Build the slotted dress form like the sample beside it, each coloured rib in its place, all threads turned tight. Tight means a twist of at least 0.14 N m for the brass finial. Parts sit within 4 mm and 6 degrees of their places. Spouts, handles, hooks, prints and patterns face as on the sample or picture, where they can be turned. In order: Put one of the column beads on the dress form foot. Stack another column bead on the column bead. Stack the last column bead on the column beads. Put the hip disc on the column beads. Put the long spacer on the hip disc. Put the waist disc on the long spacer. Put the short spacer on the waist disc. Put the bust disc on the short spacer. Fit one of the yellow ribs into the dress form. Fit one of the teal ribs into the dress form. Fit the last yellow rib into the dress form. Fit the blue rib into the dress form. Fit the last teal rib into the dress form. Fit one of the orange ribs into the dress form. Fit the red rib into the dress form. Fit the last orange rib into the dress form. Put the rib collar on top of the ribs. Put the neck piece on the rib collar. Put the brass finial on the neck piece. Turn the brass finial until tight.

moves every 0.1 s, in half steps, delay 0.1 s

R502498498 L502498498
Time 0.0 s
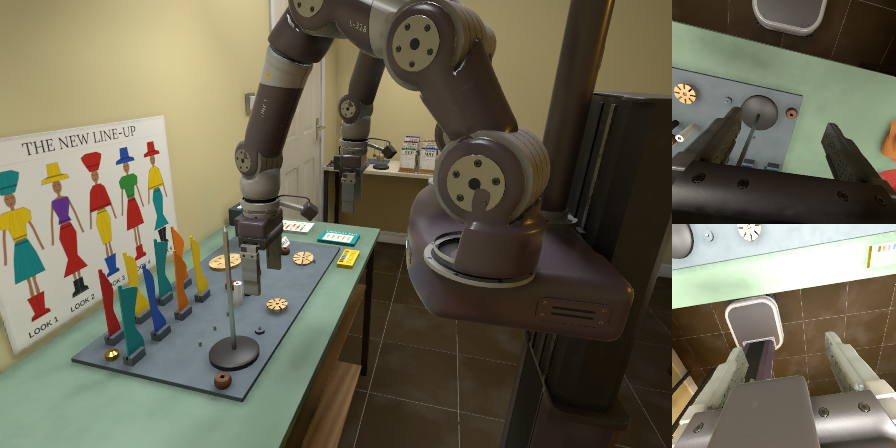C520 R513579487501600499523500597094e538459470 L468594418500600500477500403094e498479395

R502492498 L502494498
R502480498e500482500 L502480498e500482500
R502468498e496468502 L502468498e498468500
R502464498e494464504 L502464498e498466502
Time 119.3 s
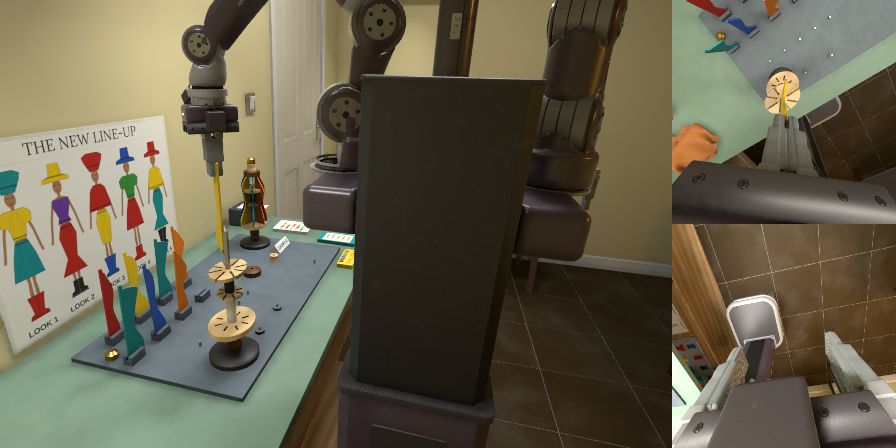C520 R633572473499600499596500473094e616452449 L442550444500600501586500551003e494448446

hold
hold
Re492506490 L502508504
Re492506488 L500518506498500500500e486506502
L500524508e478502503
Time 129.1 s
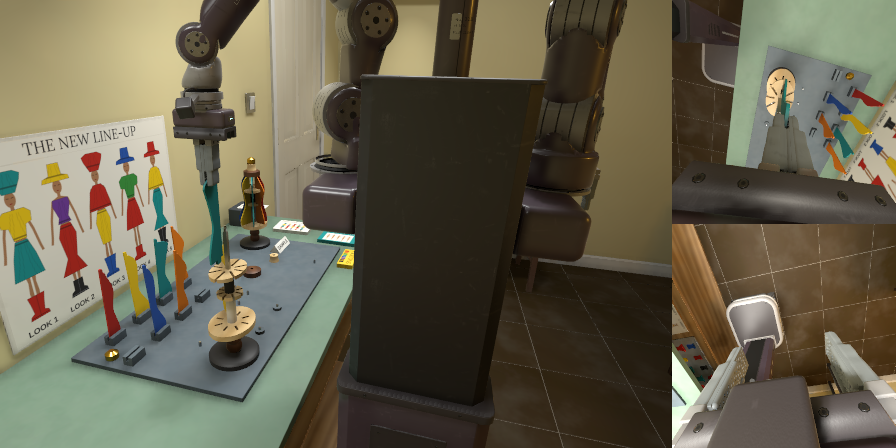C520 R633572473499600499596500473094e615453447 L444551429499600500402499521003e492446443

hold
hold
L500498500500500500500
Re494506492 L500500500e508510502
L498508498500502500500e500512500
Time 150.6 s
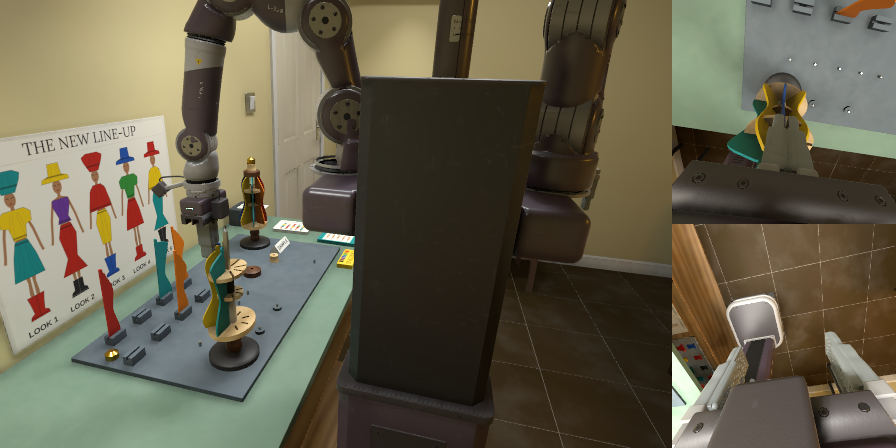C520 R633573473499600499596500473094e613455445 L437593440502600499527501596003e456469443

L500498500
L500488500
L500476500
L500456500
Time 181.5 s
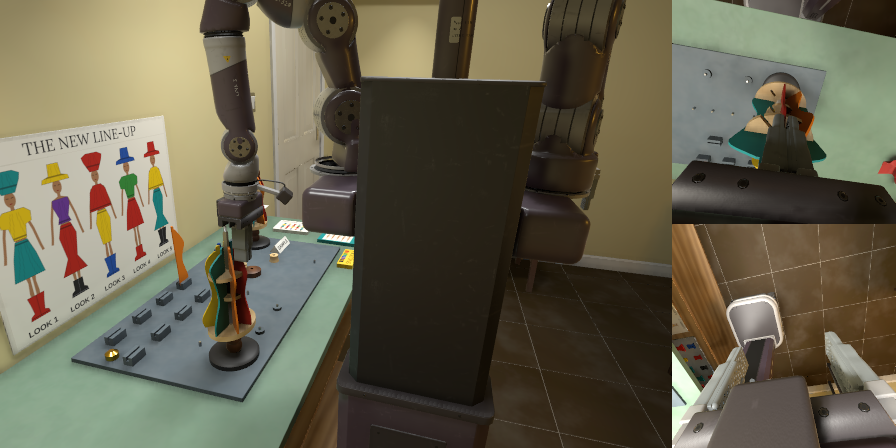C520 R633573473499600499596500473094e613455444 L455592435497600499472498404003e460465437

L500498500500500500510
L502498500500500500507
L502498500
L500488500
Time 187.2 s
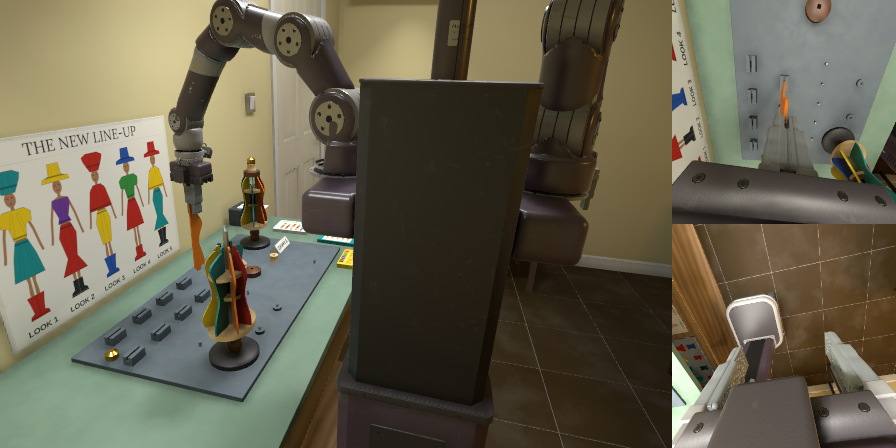C520 R633573473499600499596500473094e613456444 L413587496499600500592501460003e451479477

L589438417498532498500
L591438419498530498500
L593438423498530498500
L591436425498530498500
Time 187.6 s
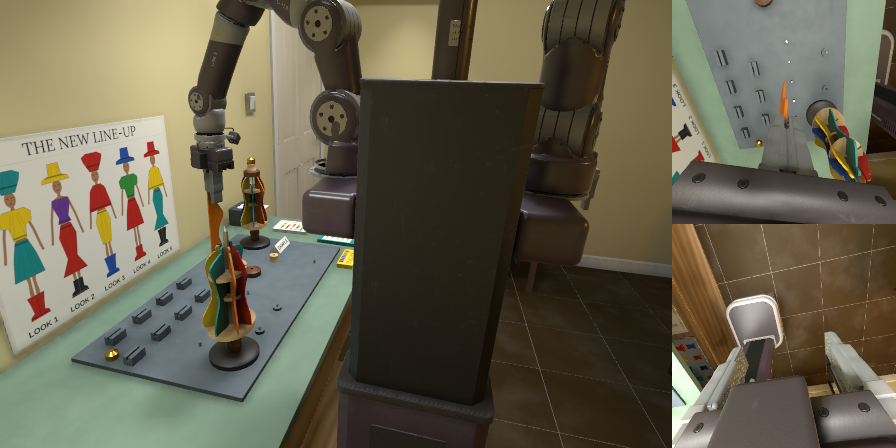C520 R633573473499600499596500473094e613456444 L432574479498600501581502441003e466462465

L591436427498530496500e594440445
Re500502498 L587436429498528496500e592442451
L580438435498526498500
L562446442498522498500
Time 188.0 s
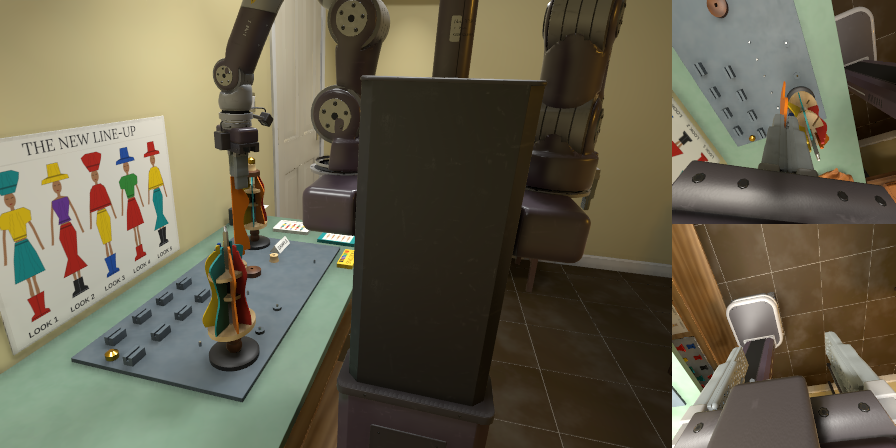C520 R633573473499600499596500473094e613455444 L451561465499600501567501426003e486449453

L544456448498518498500
L522468451498514498500
L504476450498512498500
L488486448498512498500
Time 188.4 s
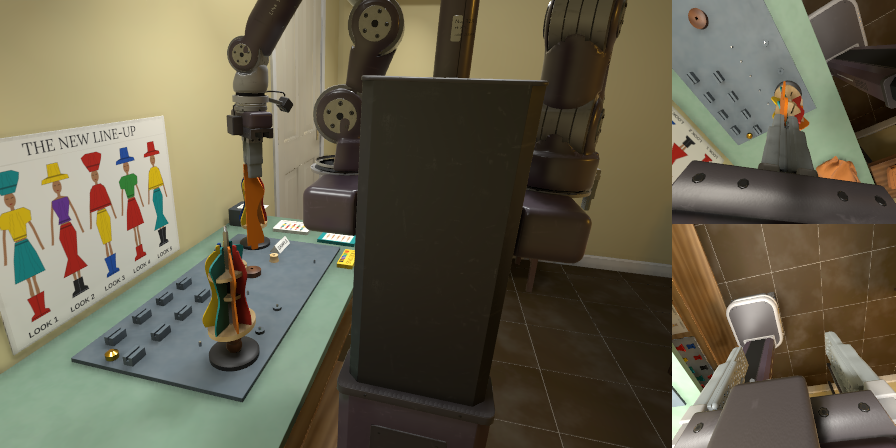C520 R633573473499600499596501473094e613456444 L459553454499600501557501418003e504444447

L478494445498510498500
L478498453
L481500467
L491500482
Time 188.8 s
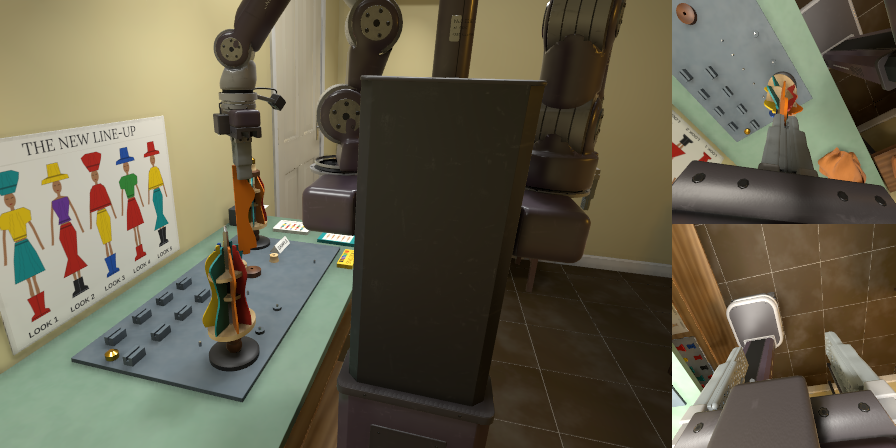C520 R633573473499600499596501473094e613456444 L455552444500600500552500415003e502444447

L496500494
hold
hold
hold
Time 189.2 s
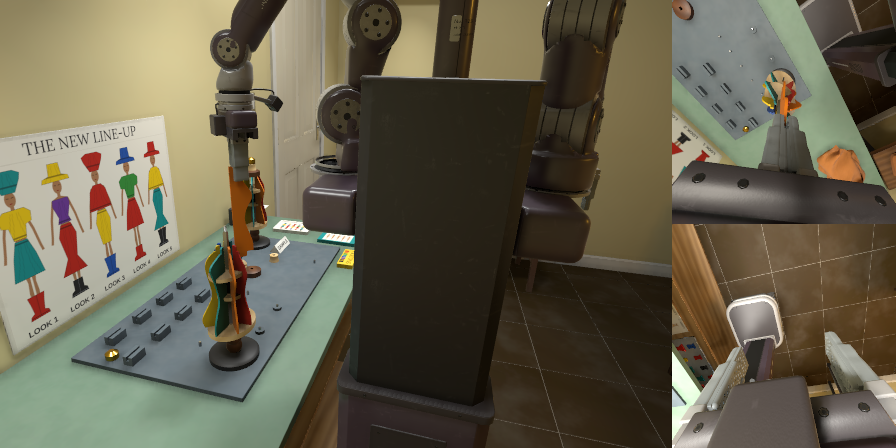C520 R633573473499600499596501473094e613456444 L455552442500600500552500415003e501444446

hold
Re500502500 L500506500500504502500e492496500
L502514500498506502500
L504516500498506502500
L504516500498506502500
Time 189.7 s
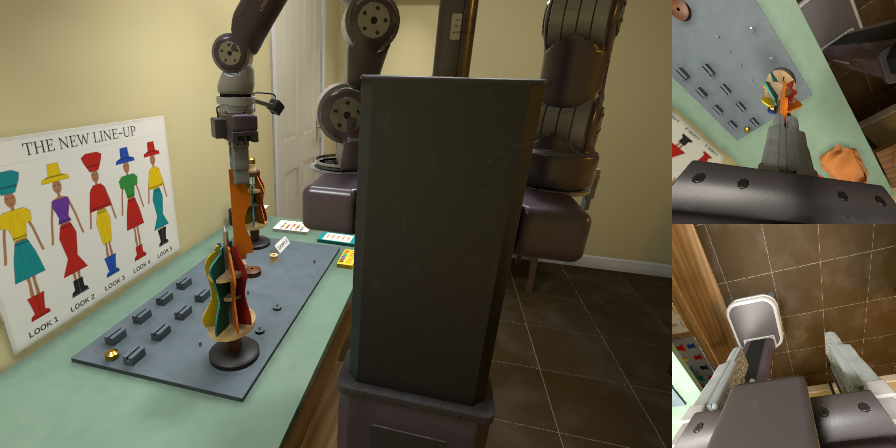C520 R633573473499600499596501473094e613456444 L455554442499600499550499413003e499443446

L502514500498504502500
L500514500
L500518500
L500526500500502500500
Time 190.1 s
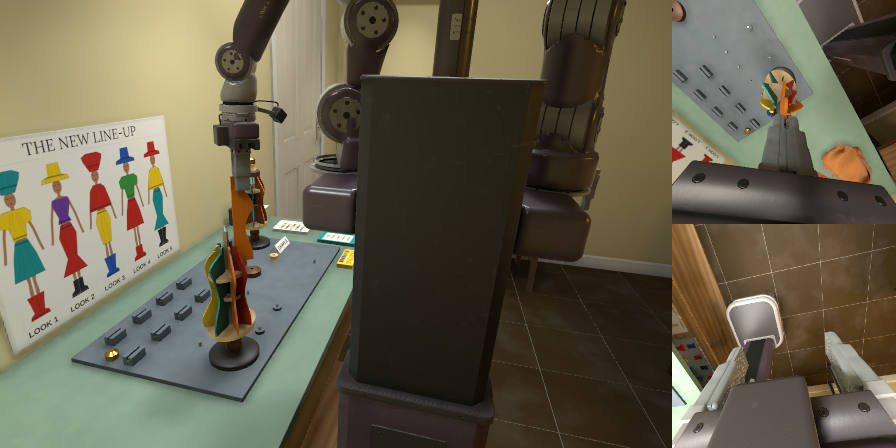C520 R633573473499600499596501473094e613456444 L455557442498600498548499412003e497444446

L500540500
L500548500
L500548500
L500544500
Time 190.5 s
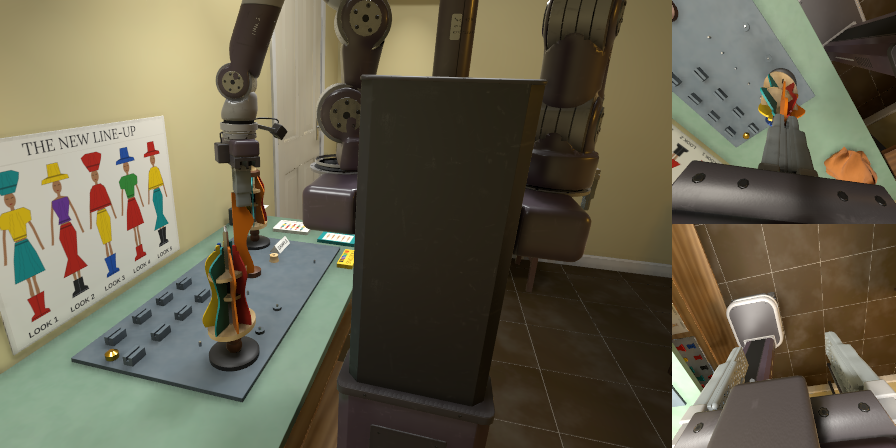C520 R633573473499600499596501473094e613456444 L455566442499600498547499412003e488447446

L500544500
L500548500
L500556500
L498562498
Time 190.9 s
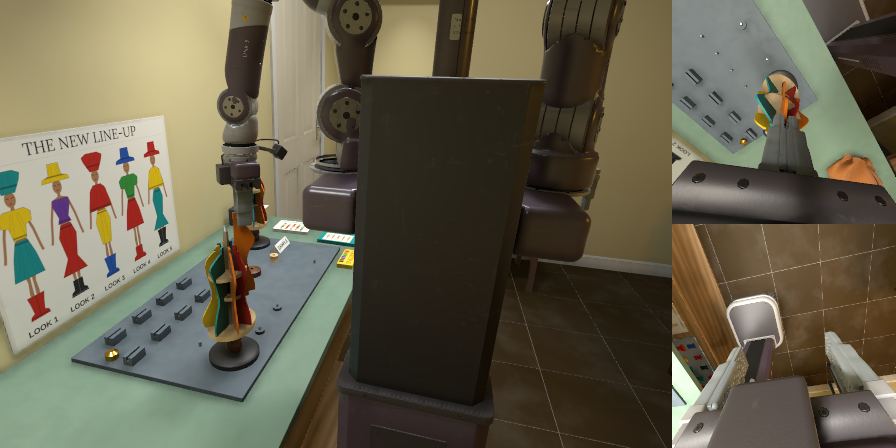C520 R633573473499600499596501473094e613456444 L455577442499600498547499412003e477452445

L500556498500502500500
L500544500
L502530500
L502518500500500502500
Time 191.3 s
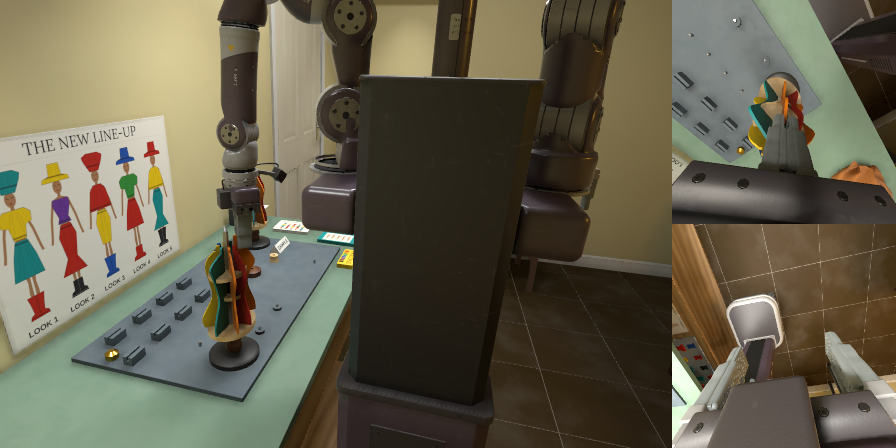C520 R633572473499600499596500473094e613456444 L454588442499600498546499411003e469462444

L500510500500496502500
L500508502500494500500
L500506502500492500500
L500506502500492500500
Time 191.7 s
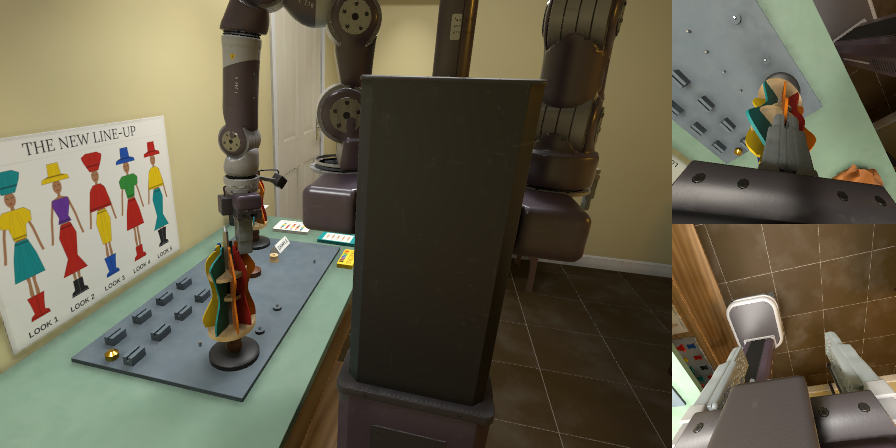C520 R633573473499600499596500473094e613456444 L454591442498600498549499413003e469466445

L500504502
L500500502500498500500
hold
hold
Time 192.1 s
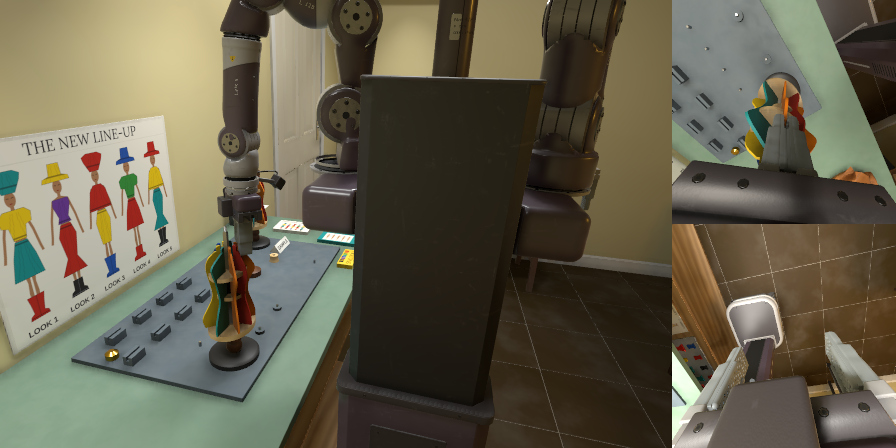C520 R633573473499600499596500473094e613456444 L454592443498600497552499415003e469467445

L500500500500500500510
L500500500500500500507
hold
L502498500
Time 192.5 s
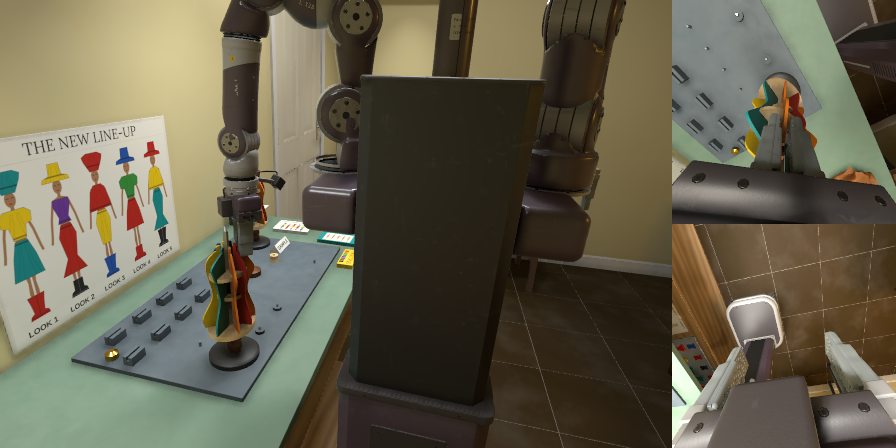C520 R633573473499600499596500473094e613456444 L454592443498600497552499415010e469467445

L502496500
L500488500
L500476500
L500456500
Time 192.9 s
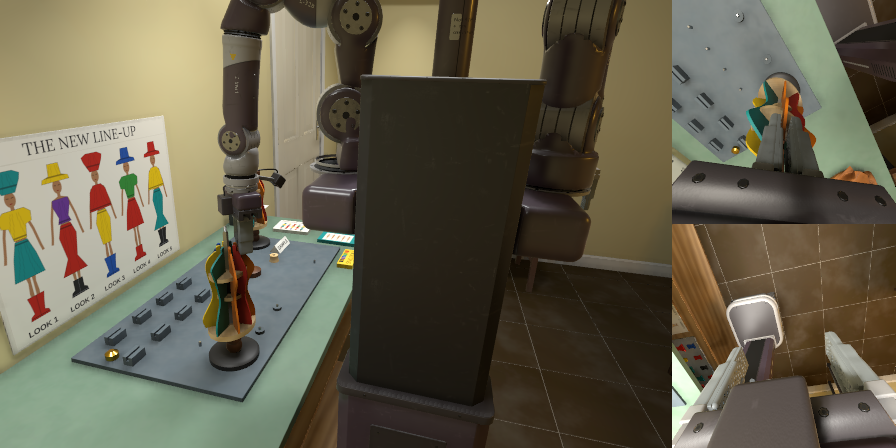C520 R633573473499600499596500473094e613456444 L454590443498600497552499415010e470466445

L500446504
L499460516500494500500
L495482530500488500500
L492510552502482500500
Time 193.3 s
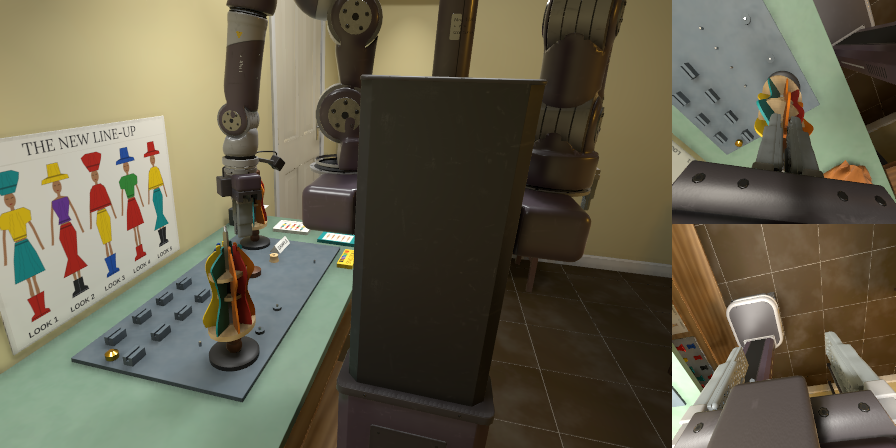C520 R633573473499600499596500473094e613456444 L454581445498600497554499416010e474458446

Re500502500 L489532572502476498500e462528547
L487550590500470498500e454542562
Re502498502 L482558601502466500500e463554573
L484560606502464502500
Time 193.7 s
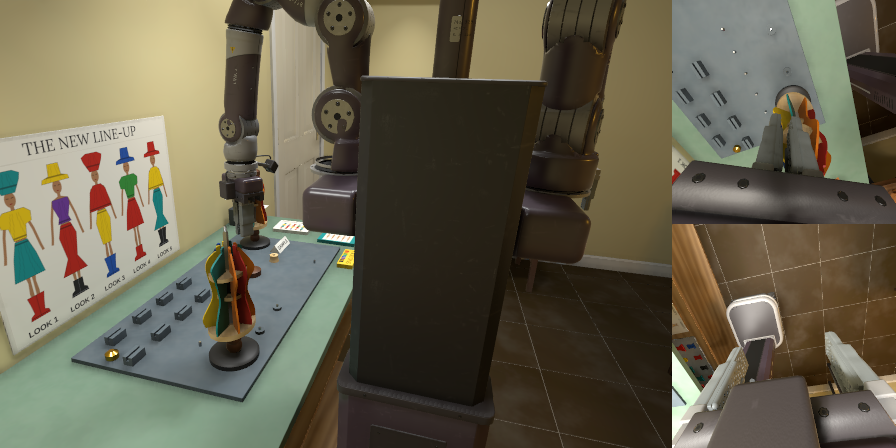C520 R633573473499600499596501473094e612456443 L451589461500600497569498428010e469463456

L486560608502464502540
L488562606504464500540
L486564606504462500540
L484564606504462502523
